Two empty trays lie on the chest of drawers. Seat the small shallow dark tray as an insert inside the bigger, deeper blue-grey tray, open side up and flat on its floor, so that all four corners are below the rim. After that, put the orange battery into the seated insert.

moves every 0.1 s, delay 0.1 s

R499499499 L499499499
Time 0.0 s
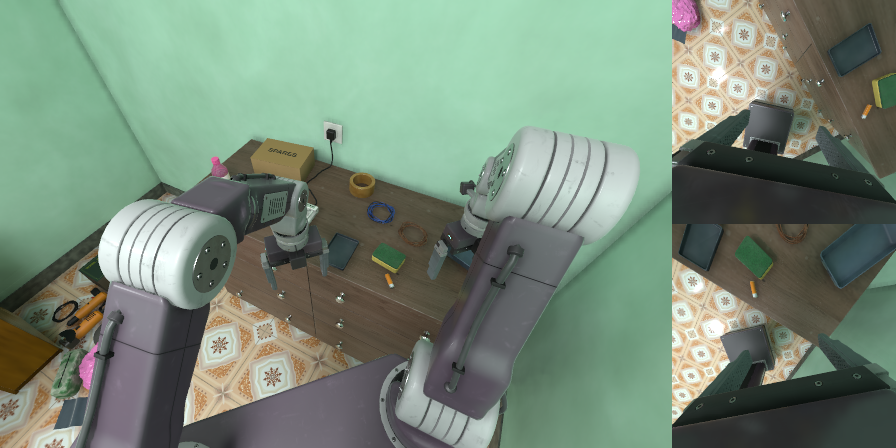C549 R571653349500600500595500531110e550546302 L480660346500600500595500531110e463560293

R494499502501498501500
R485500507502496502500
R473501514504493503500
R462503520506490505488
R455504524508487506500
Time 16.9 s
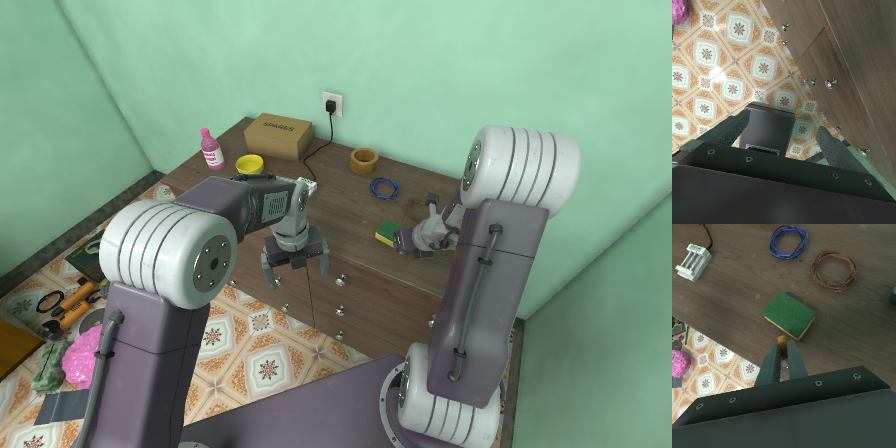C549 R546666376484586549598507520013e548552313 L480661346500600500595500531110e464560293

R540493517500509499500
R546493519500510499500
R548493520501511499500
R549495520501512499500
R549496521500512499500
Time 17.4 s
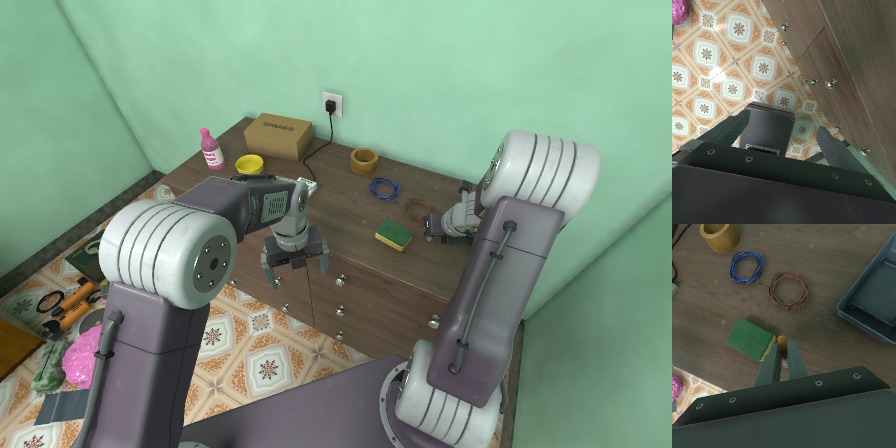C549 R568664386492586551600507503013e556555315 L480661346500600500595500531110e463560293

R549497521500512499500
R549498521501511499500
R549500521501511499500
R549501521501512499500
R548502521501512499500
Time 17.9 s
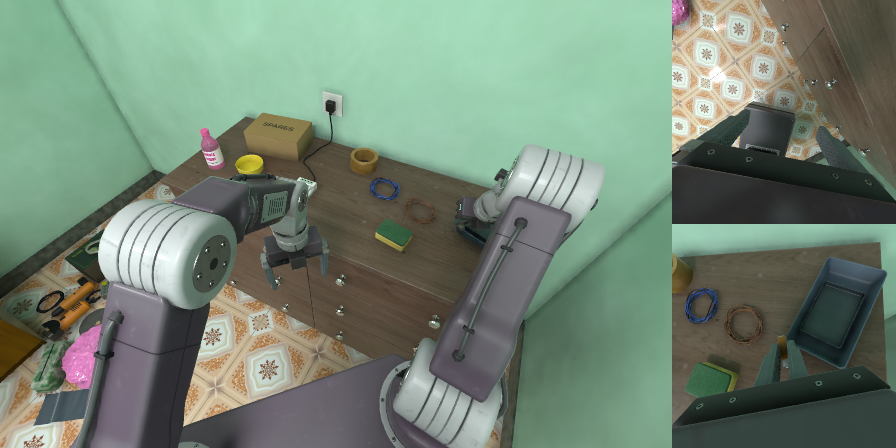C549 R594664397502586551598507484013e565563320 L480661346500600500595500531110e463560293

R547503520501511499500
R544505519501510499500
R539505517501509500500
R529504512501508500500
R518502507501505499500
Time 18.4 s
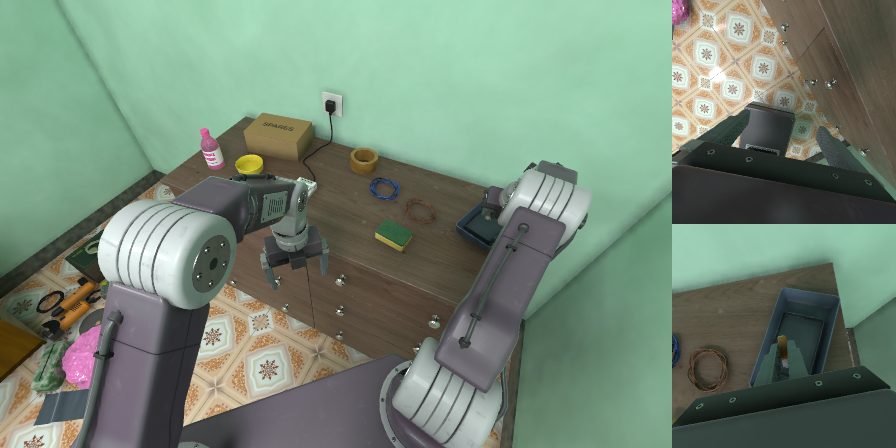C549 R617667407511586550594507466013e574579326 L480661345500600500595500531110e463560293

R507500504
R501499501
hold
hold
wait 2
R499507498500501500500
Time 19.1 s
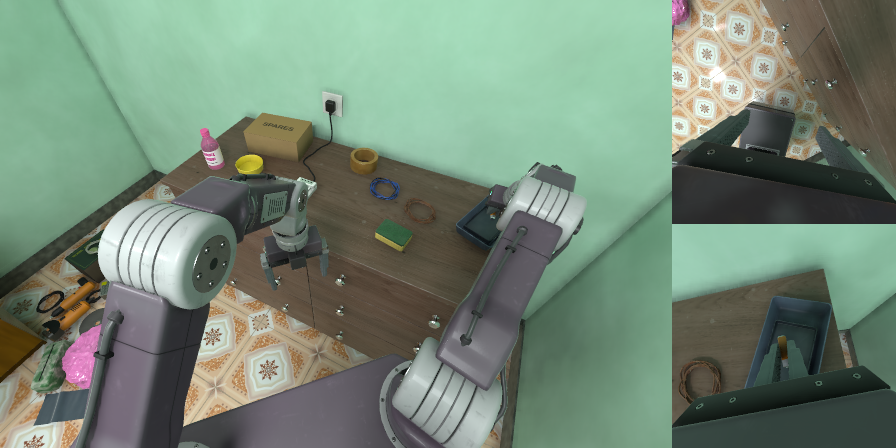C549 R620668408514586550593507463013e576583327 L480661345500600500595500531110e463560293

R499515497
R499519498
R500518499
R500514499
R500509499
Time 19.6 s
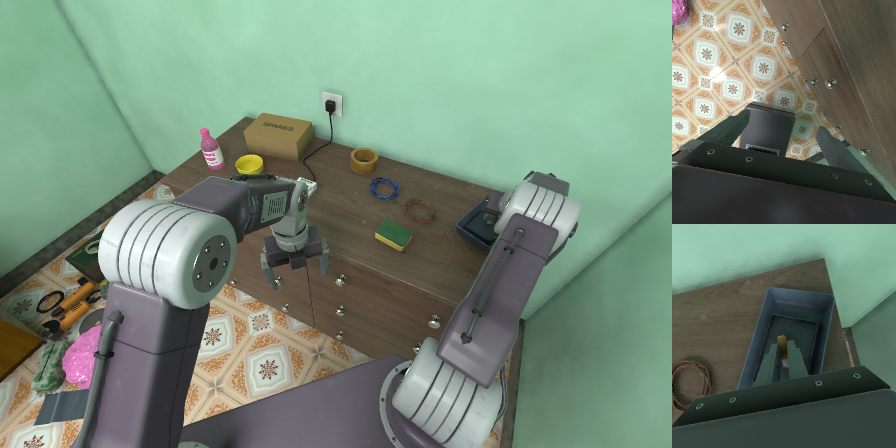C549 R620676408514586550593507463013e577587329 L480661345500600500595500531110e463560293

R499504498
hold
hold
R499498499500500501511
hold
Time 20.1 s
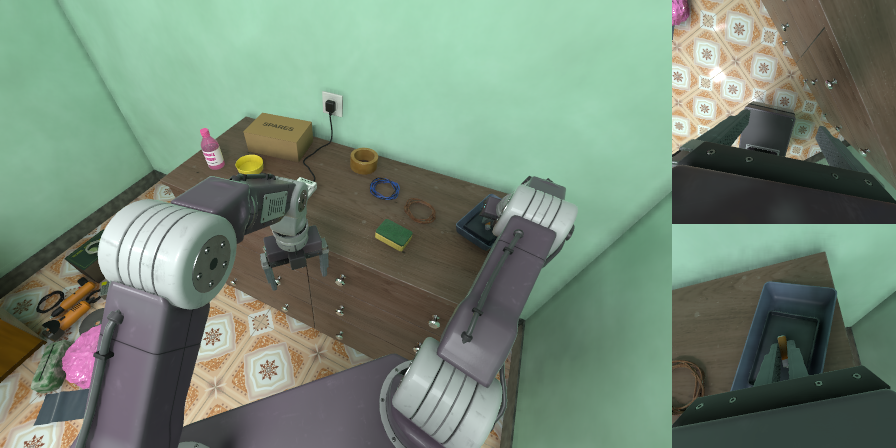C549 R620679408514586550593507463013e577589329 L480661345500600500595500531110e463560293

hold
hold
R499494499
R500485499
R498474495
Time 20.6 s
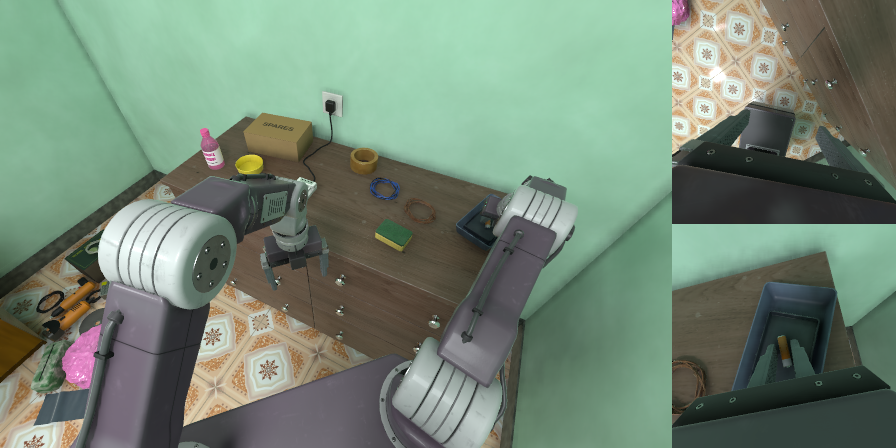C549 R620678408513586550592507463024e577588329 L480661345500600500595500531110e463560293

R494465490
R489463483
R484469475
R484477474
R487484480
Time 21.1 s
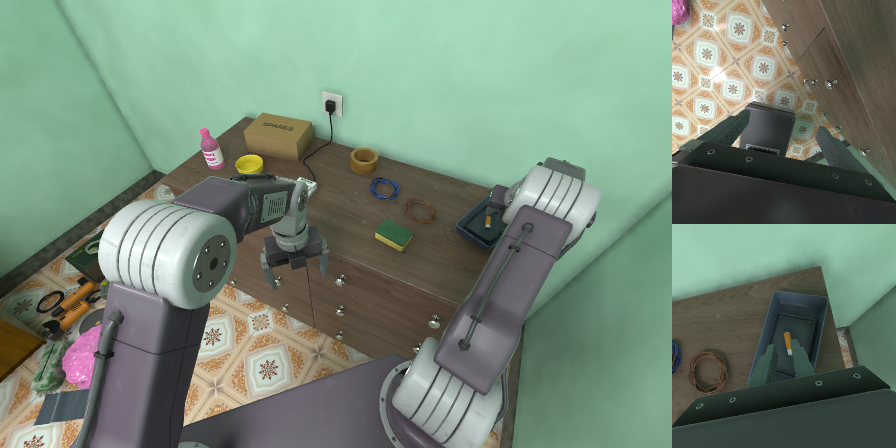C549 R616663402514585550592507462024e573573323 L480661345500600500595500531110e463560293

R492491487
hold
R499498498500500500500
hold
hold
